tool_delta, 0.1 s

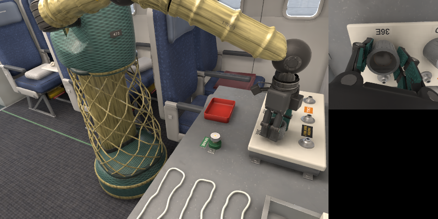R 297 462 527, 1 100 0, 74 -1 67, 54. Camera 553, -5 56 83, 100 10 0

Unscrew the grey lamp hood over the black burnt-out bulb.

R501500501500500446489
